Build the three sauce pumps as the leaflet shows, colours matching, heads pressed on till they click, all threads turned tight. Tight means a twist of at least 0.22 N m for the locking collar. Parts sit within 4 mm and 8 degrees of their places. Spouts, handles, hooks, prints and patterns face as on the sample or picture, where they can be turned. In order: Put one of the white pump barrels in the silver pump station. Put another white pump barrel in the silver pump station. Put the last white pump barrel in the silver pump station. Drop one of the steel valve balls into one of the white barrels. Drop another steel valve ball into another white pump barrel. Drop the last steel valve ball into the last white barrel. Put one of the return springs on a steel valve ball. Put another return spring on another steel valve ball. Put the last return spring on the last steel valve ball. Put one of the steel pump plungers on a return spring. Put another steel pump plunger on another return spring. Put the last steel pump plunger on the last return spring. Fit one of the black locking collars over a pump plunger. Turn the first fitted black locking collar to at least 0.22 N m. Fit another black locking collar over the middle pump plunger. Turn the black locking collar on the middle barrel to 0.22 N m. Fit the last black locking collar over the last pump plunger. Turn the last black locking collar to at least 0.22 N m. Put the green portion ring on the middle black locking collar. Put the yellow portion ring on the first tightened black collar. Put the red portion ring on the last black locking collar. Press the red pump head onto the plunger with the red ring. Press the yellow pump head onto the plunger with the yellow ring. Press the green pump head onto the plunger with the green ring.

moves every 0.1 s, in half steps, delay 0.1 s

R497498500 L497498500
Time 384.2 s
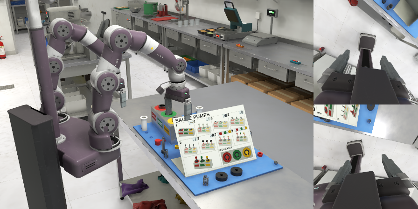C522 R519658596499600500571501430094e463565572 L446665660499600499571500429094e396565639

R497492500 L497494500
R498480499e498482499 L498480499e500482500
R497466498e500464500 L497466498e500464500
R496460499e502458501 L497462498e502458501
R496468499e502466501 L497468500e502466501
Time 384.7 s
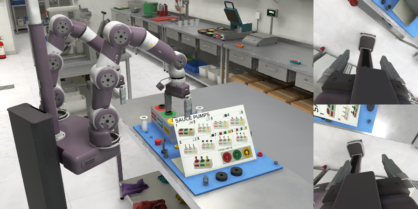C522 R519653596499600500571501429094e463562572 L447660660499600499571500429094e396561639

R498482499e502482501 L497482500e502482501
hold
hold
R497498500
hold
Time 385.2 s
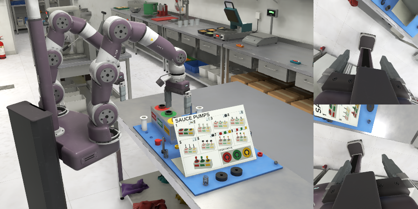C522 R519650596499600500571501429094e464557572 L447657660499600499571500429094e396557639

hold
B500501498
B499504493
B499508487
B498512482
B498516476
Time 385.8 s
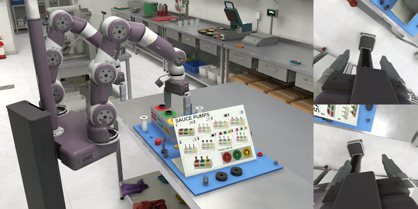C522 R518650594499600500569501428094e462557572 L447657660499600500569500427094e396557640

B498519470
B497522465
B497525460
B497529455
B497532450
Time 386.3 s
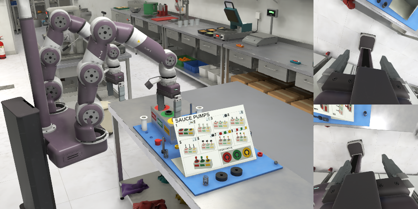C522 R508650587499600500559501419094e451557572 L447657661499600500559500419094e394557647

B496535446
B496537441
B496540436
B496543433
B496545430
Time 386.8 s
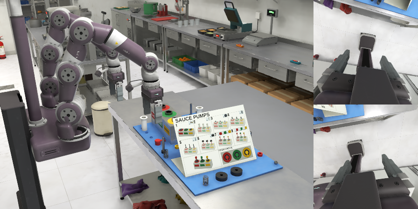C522 R490650576499600501540501408094e432557574 L447657663499600500540500408094e392557660

B496546427
B496548424
B495550421
B495551419
B496553417
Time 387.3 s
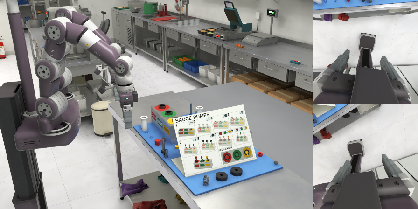C522 R464650570499600501512501401094e409557584 L447657665499600500512500401094e395557677

B496554416
B496554416
B496554415
B496554415
B496555414
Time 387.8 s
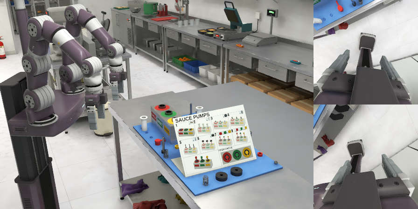C522 R435650571500600501480501402094e387557602 L449657667499600500480500402094e403557695

B496554415
B496553417
B496552419
B495551420
B495549422
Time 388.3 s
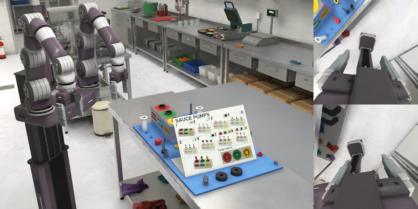C522 R408650582500600501450501413094e372557626 L451657668499600501450500413094e416557710

B496548424
B497546428
B496544431
B496542434
B496539438
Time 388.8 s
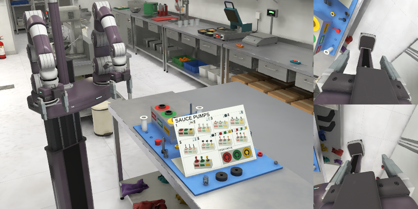C522 R388650598500600501428501430094e365557651 L453657669499600501428500431094e431557718

B496537442
B496534446
B497531451
B497528456
B497525461
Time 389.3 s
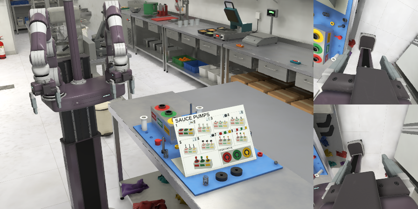C522 R376650613500600501415501447094e365557670 L455657669500600501415500447094e444557722

B497521466
B498518472
B498515477
B498511483
B499507488
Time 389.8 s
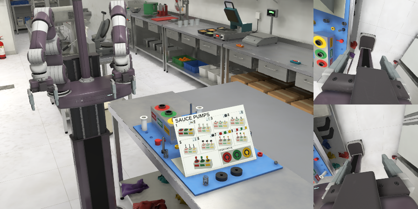C522 R371650622500600501410501457094e367557681 L456657668500600501410500457094e452557722

hold
hold
hold
E508500
E528501
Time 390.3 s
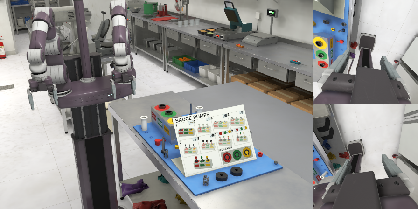C522 R370650622500600501409501458094e367557682 L455657668500600501409500458094e453557722

E557503
E589504
E618506
E640506
E653507
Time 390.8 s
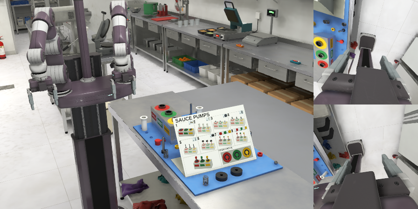C522 R371650622500600501409501458094e367557682 L456657668500600501409500458094e453557722

E656507
E649507
E633506
E608505
E577504
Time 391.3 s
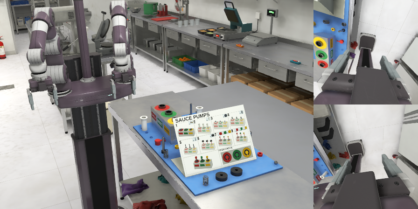C522 R370650622500600501409501458094e367557682 L455657668500600501409500458094e453557722

hold
hold
hold
hold
hold
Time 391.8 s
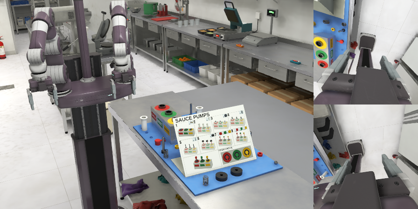C522 R370650622500600501409501458094e367557682 L455657668500600501409500458094e453557722

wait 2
L517508509500498500500
L536518517500496500500
L559530525500494500500
L578538532500492500497
L590544537500492500500
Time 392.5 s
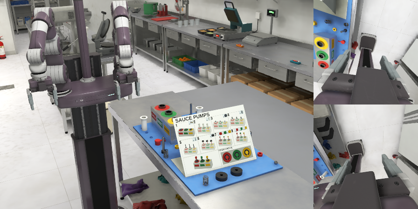C522 R370650622500600501409501458094e367557682 L463661671499600501410500456094e455557722

L593548538498492498497
L593548540499490496500
L593548540500490498497
L593548538500492498500
L595548538501492496497
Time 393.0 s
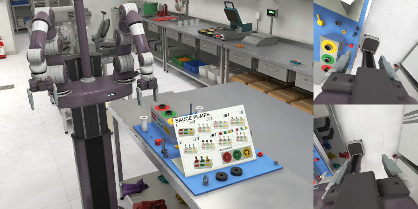C522 R371650622500600501409501458094e367557682 L487674680498600500415499448085e467561717

L595548540501490496500
L593548540500490498500
L593548540500492498500
L593546538501492496497
L593546538501492496500
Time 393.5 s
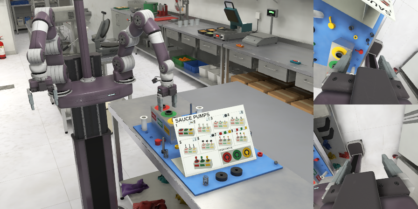C522 R371650622500600501409501458094e367557682 L513687690498600500419498441082e487570714

L593548538501492496500
L593548540500490498500
L593548540500490498500
L593548538501490496500
L593548538501492496500
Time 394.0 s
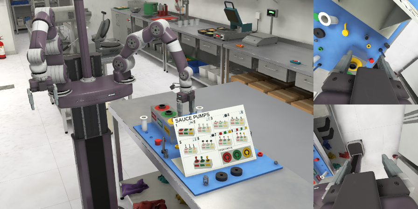C522 R371650622500600501409501458094e367557682 L538701699498600500424499435079e506584717

L591546538500492498500
L591546538500490498500
L593548538501490496500
L591548538501492496500
L588544535501492496500
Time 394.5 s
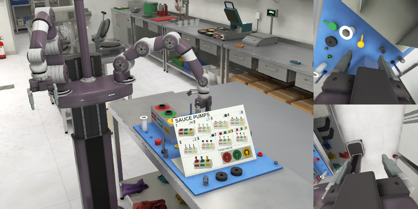C522 R371650623500600501409501458094e367557682 L564714709499600500430499428079e522603723

L582540532500492498500
L563532525500492498500
L540520516501494496500
L519508507
L504500503
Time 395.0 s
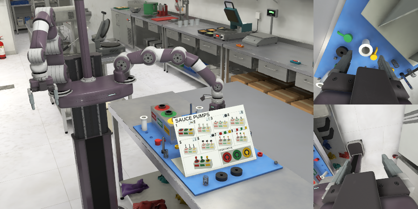C522 R371650623500600501409501458094e367557682 L583725716499600500435499424079e529624728

hold
hold
hold
hold
hold
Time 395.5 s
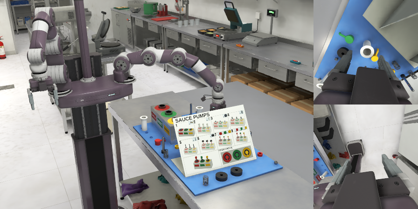C522 R371650623500600501409501458094e367557682 L583725717500600500435500424079e529625728

L498496500
hold
hold
hold
L496506499
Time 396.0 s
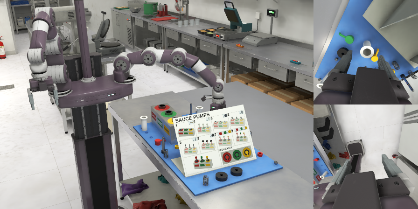C522 R371650623500600501409501458094e367557682 L584725716500600500435500424079e529625728

L494516497
L495526495
L494530497
L494526499
L496518499
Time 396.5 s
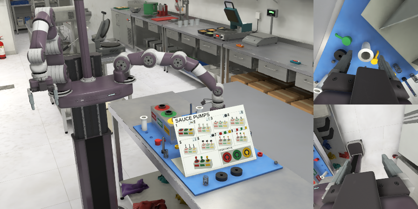C522 R371650622500600501409501458094e367557682 L583731715500600500435500424079e530630727

hold
L498500502
L498498502498500500464
hold
hold
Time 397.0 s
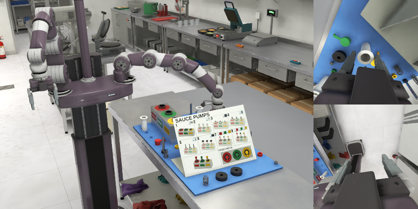C522 R371650623500600501409501458094e367557682 L583733715500600500435500424047e530632727

hold
hold
L496496501500500500495
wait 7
L496480501
L492462501
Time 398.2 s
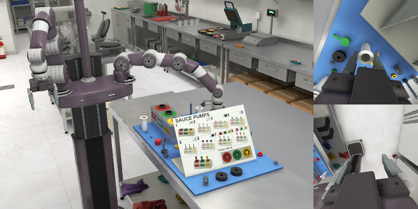C522 R371650623500600501409501458094e367557682 L583733715500600499435499424047e530632727

L478444501
L457432504
L440424507
L430426510
L423430513502498502500
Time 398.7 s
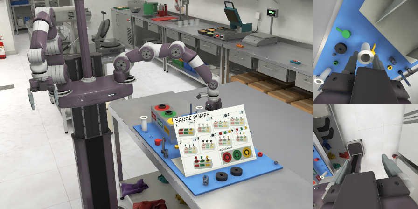C522 R371650623500600501409500458094e367557682 L575719716501600499435500424047e526612728

L423432517
L422434521
L422436525
L419442527
L417446528
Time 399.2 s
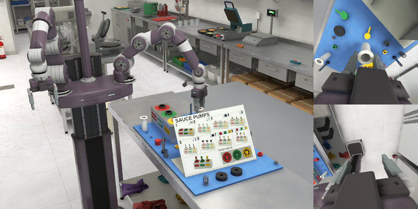C522 R371650622500600501409501458094e367557682 L555701721501600500436500423047e514588730

L410460531
L407476531
Re500502500 L411496527e470468512
L422514523
L441518518
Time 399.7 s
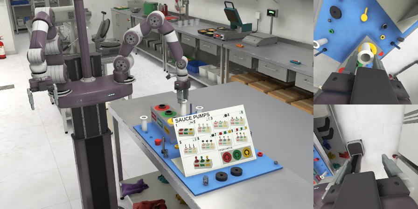C522 R371650623500600501409501458094e367557682 L532693728501600500436500423047e500574735

L462512513
L481506507
hold
hold
hold
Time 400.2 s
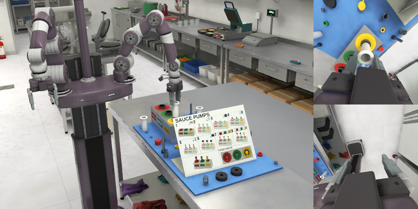C522 R371650623500600501409501458094e367557682 L523696731500600500436500423047e499573736

hold
hold
L498500502
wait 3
L500508502
L500516502
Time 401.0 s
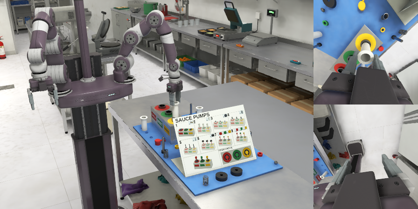C522 R371650623500600501409501458094e367557682 L523696731500600500436500423047e500573736

L500518502
L500516500
L500518500
L498524502
L495532503
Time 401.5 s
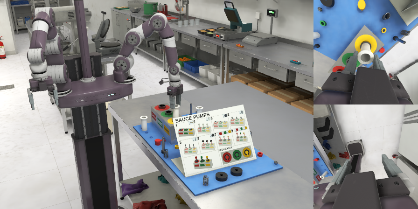C522 R371650623500600501409501458094e367557682 L524702731500600500436500423047e504577735

L498538502
L500540502
L498542502
L498540500
L496538499
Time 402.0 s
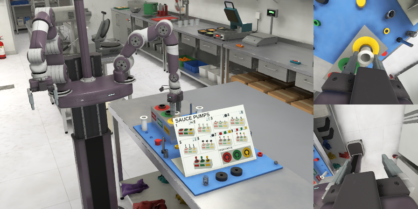C522 R371650623500600501409501458094e367557682 L523714732499600500436500423047e511586734

Re500500498 L498532500e508532499
Re500498500 L498524502e500526500
L498512502
hold
hold
